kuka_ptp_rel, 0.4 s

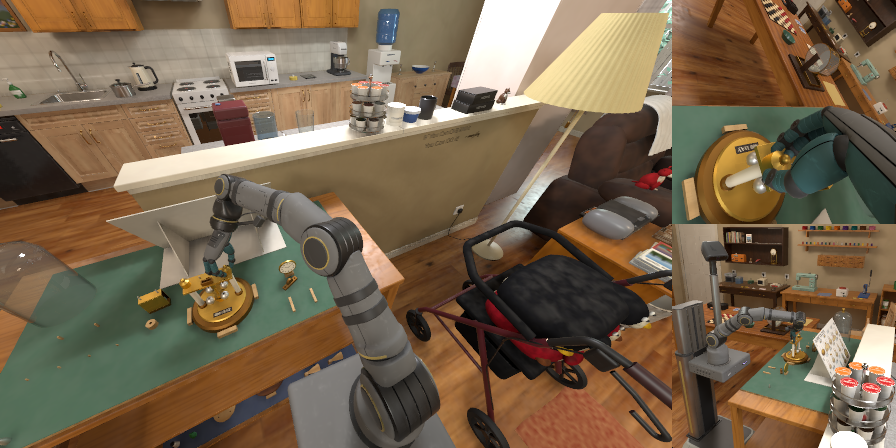R joints -6 45 31 58 15 87 -100, 458 270 164, 0 0 -100, -62 78 0, 16, tips 13 26 104, 20 54 105, 5 53 105. Torso joints 532. Base. Camera 17 129 660, 68 -27 -68, -37 -93 0

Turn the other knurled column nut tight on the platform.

PTP_REL {A1 4.79, A2 -14.12, A3 -2.13, A4 21.28, A5 8.36, A6 -23.03, A7 16.52}
GRIP(0.5)
SET_thumb({thumb_x -0.8, thumb_y 1.1, thumb_z 0.8})
SET_index({index_x 0.3, index_y -1.1, index_z -0.2})
SET_middle({middle_x 0.0, middle_y -1.9, middle_z -0.4})
